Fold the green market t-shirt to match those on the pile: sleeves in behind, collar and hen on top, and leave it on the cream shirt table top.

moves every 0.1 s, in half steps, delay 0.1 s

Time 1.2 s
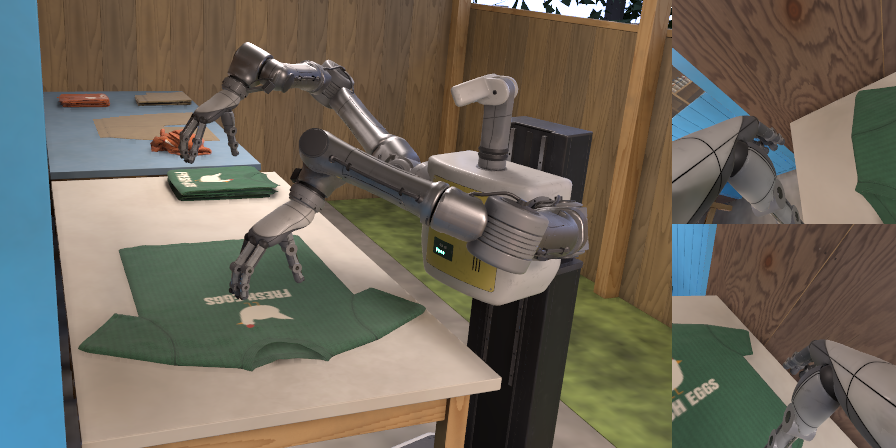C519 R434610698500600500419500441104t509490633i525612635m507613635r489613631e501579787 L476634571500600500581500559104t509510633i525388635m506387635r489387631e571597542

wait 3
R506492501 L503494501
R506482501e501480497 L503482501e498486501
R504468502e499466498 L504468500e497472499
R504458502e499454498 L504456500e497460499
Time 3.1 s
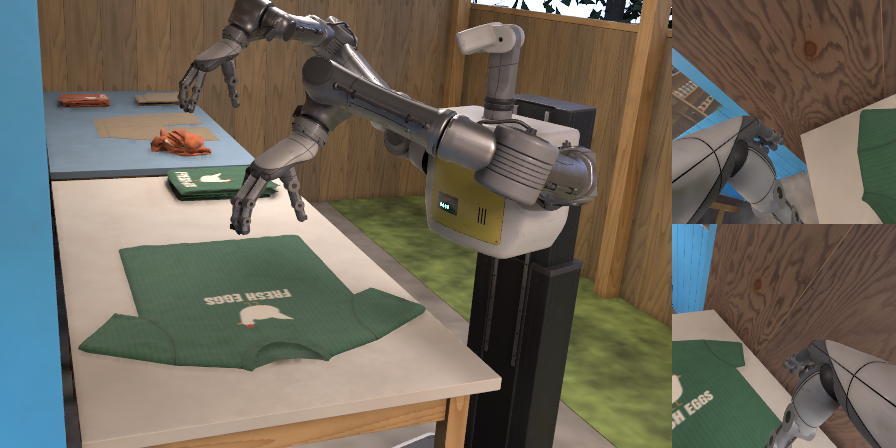C519 R434580698500600500419500441104t509490633i525612635m507613635r489613631e502549787 L476604571500600500581500559104t509510633i525388635m506387635r489387631e571568542

R506464501e497460499 L504464500e497466499
R506476501e496470500 L502474499e497474499
Re497484499
R504496502
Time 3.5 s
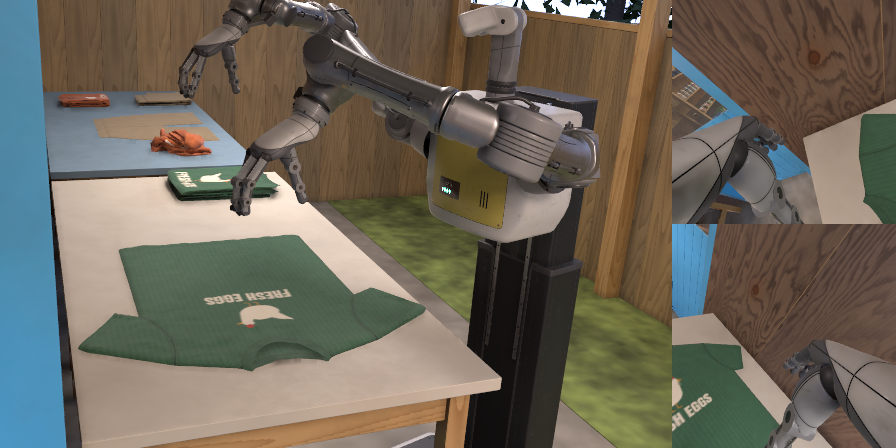C519 R434573698500600500419500441104t509490633i525612635m507613635r489613631e501542787 L476597571500600500581500559104t509510633i525388635m506387635r489387631e571560542

L504498500
R506496501
hold
B500499499
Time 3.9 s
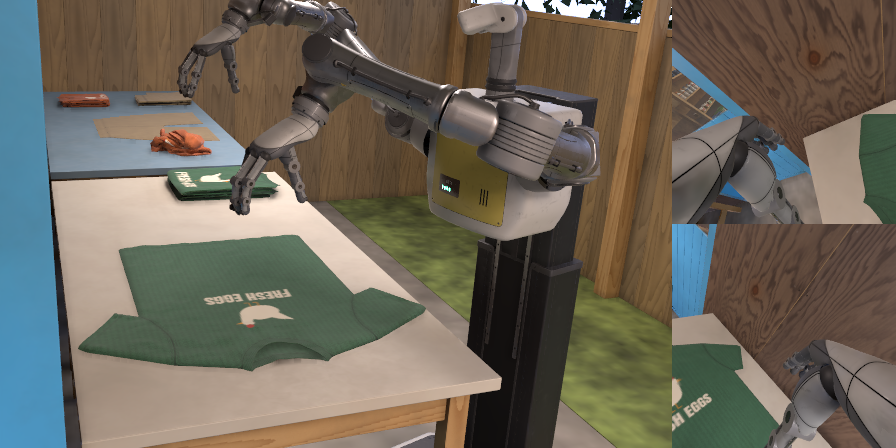C519 R434573698500600500419500441104t509490633i525612635m507613635r489613631e501541787 L476597571500600500581500559104t509510633i525388635m506387635r489387631e571559542

B496494494
B489483484
B481471472
B474461462
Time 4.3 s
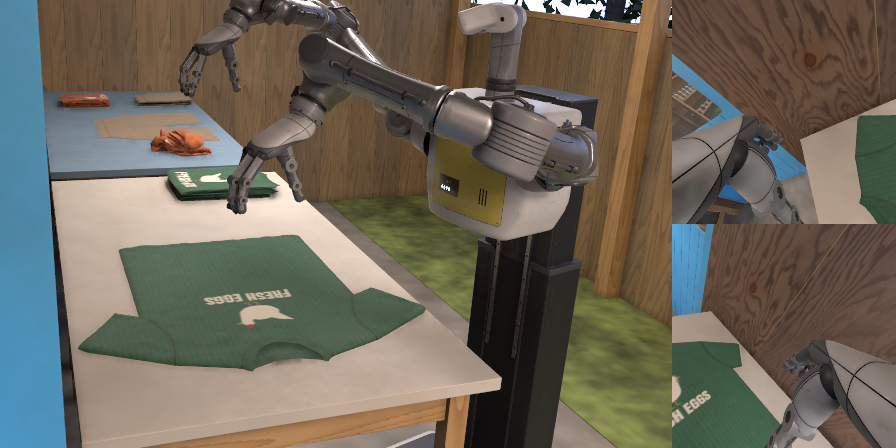C519 R434572703500600501418501443104t509490633i525612635m507613635r489613631e503542793 L473597575500600501582499557104t509510633i525388635m506387635r489387631e568559546

B468454454
B466450451
B466450451
B468454454
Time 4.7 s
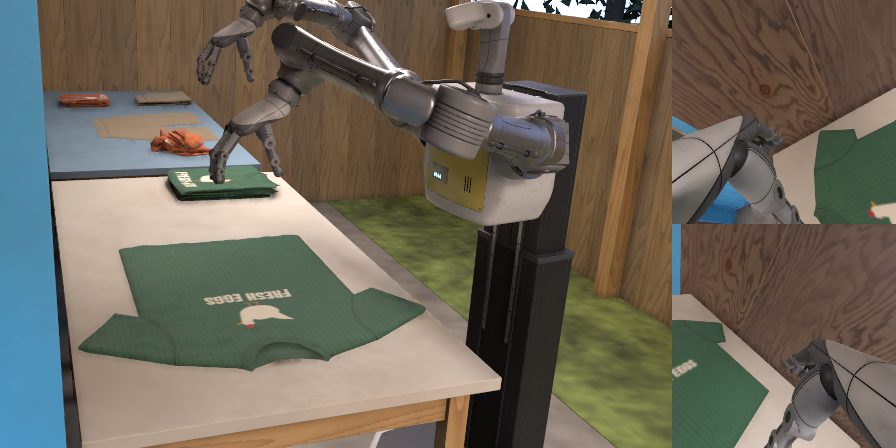C519 R438573750500600500411500454104t509490633i525612635m507613635r489613631e518542827 L461596618500600500589500546104t509510633i525388635m506387635r489387631e551559574

B472460459
B479468468
B486479479
B494491490
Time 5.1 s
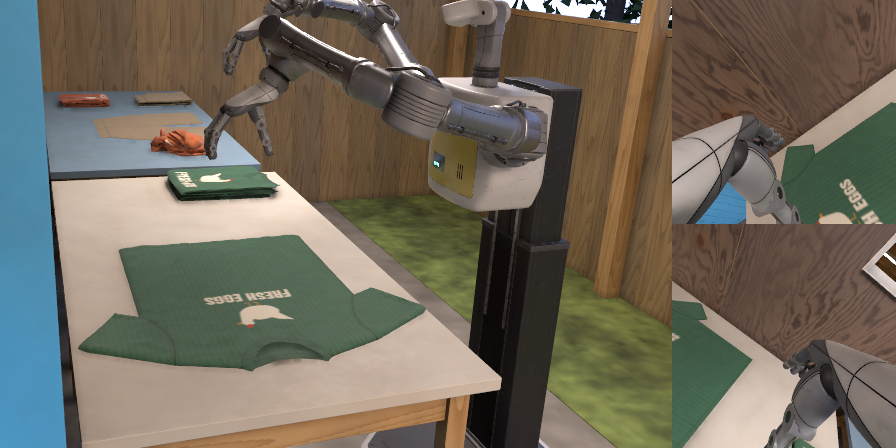C519 R446573787500600499407500464104t509490633i525612635m507613635r489613631e536541857 L454596653500600500593500536104t509510633i525388635m506387635r489387631e538559602

hold
hold
hold
hold
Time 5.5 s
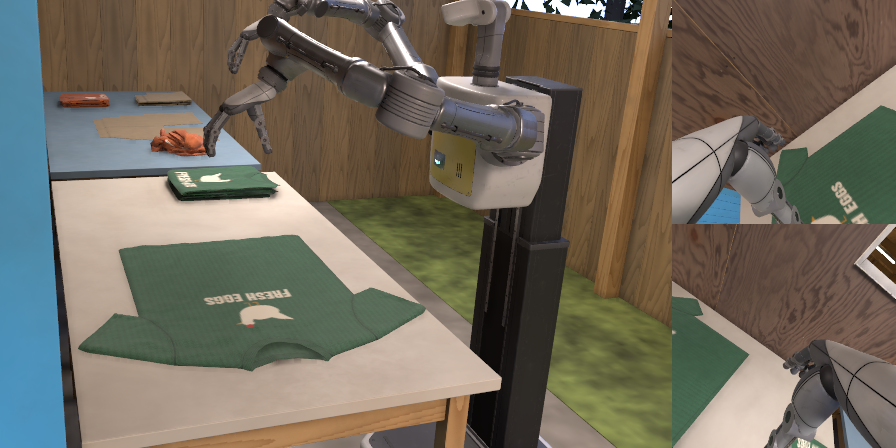C519 R449572794500600500406500467104t509490633i525612635m507613635r489613631e539540861 L453597660500600500594500534104t509510633i525388635m506387635r489387631e536560606

hold
hold
hold
hold
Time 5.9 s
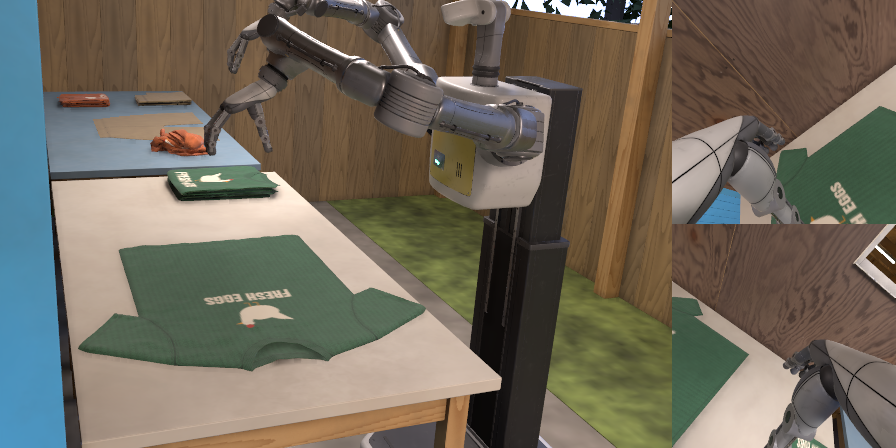C519 R449573796500600500406500467104t509490633i525612635m507613635r489613631e538542861 L453596662500600500594500534104t509510633i525388635m506387635r489387631e536559606

hold
E502501
E516505
E542512
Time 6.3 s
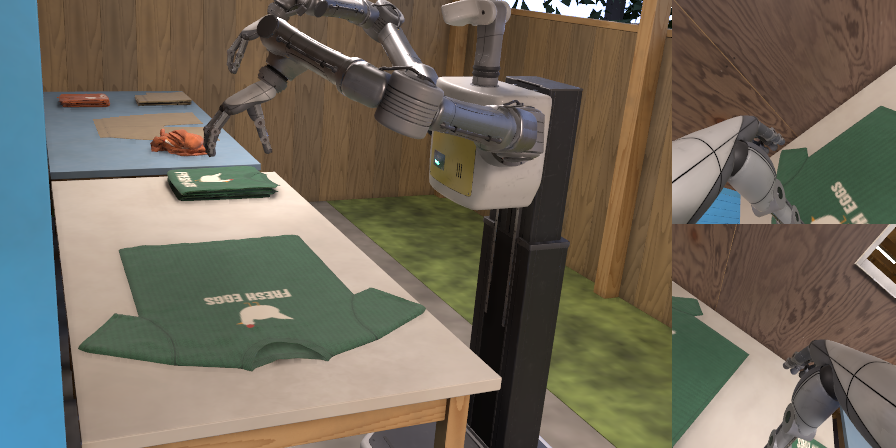C519 R449572795500600500406500467104t509490633i525612635m507613635r489613631e538541861 L453597661500600500594500534104t509510633i525388635m506387635r489387631e536559606

E576522
E608531
E632539
E646543
